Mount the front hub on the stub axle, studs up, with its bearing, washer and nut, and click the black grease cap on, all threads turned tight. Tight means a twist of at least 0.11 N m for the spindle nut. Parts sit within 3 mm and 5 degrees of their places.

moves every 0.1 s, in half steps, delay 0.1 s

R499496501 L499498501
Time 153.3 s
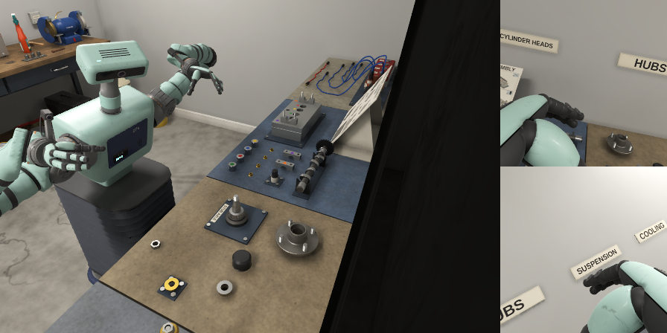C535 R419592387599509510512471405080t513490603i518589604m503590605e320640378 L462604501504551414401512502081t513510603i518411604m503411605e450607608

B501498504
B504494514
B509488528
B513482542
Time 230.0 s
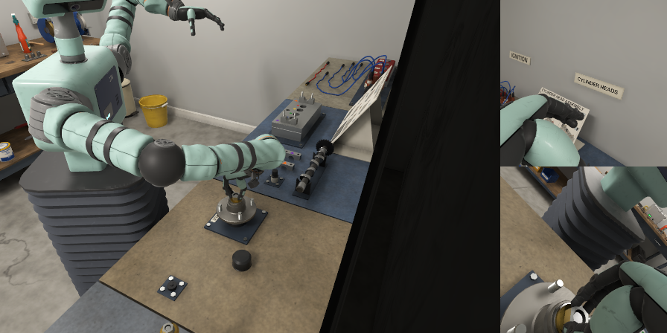C535 R489656430500600499415500553016t512524604i518551604m503555605e456592379 L466559516548552429414512451081t513510603i518411604m503411605e380545595

R499496506500534500500m500491496
hold
hold
R501496507t505517494i499492497m500492497
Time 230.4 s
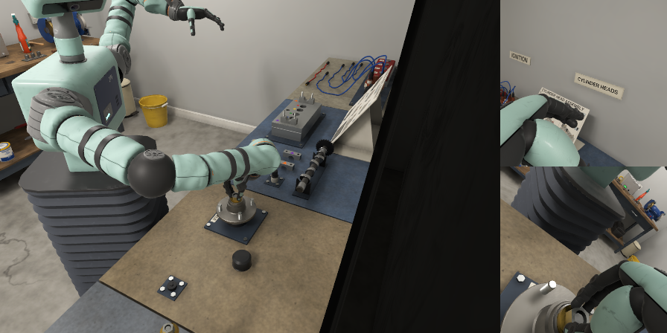C535 R488656430500600500428500569016t511524604i518550604m503556605e453594374 L466559516548552429414512450081t513510603i518411604m503411605e380544594

R501494507t502506498i500497499m500497499
Rt500499500i500501500m500501500
R501490507t500499500i500502500m500501500
R499474506t500499500i499502500m500502500
R500462497500502497500t500499500i499501500m500503500
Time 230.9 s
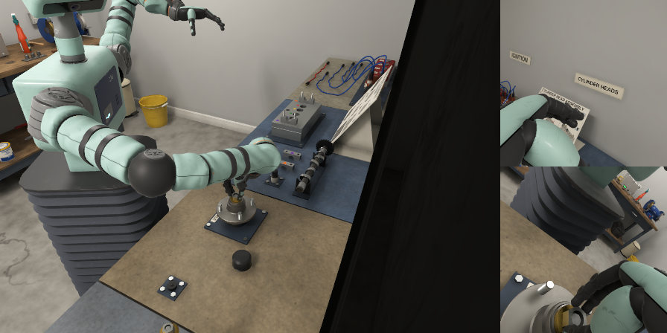C535 R488655431500600500428500569021t511522604i519553605m503557605e453594374 L467559516548552429414512450081t513510603i518411604m503411605e380544594

R503464465501510494500t500495500i500506500m500506500
R504474431500518490500t501489500i500513501m500511500
R506486405500524487500t502485500i500518501m500514500
R508498394500526487500t502482501i499520501m500517500
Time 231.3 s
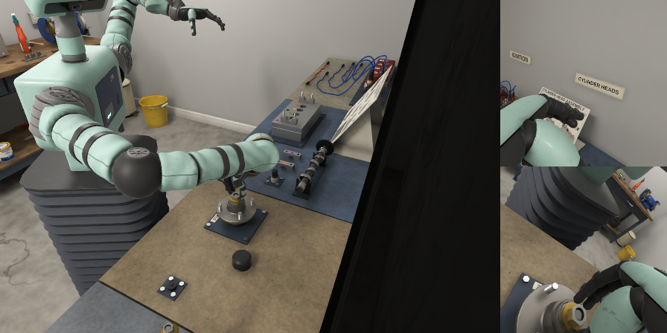C535 R490649421506600499436504576036t511515604i518562605m503566605e448589366 L467559517548552429414511450081t513510603i518411604m503411605e380545595

R510512394500528490500t501482500i499519500m500518500
R511526402502526496500t501482499i500516499m500516500
R512544422502520506500i500511499
R509554444501516514500t500494499
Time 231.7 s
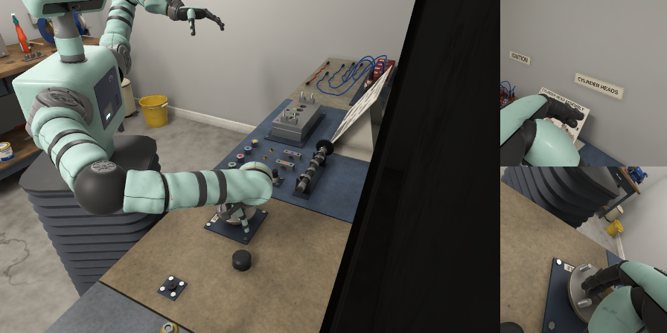C535 R493653398510599499453505588080t513493604i518586605m503587606e437588355 L466559516548552429414512450081t513510603i518411604m503411605e380544594

R507548464501510514500
R503532478500506510500
R500514490501504504500i500502499
R496502498
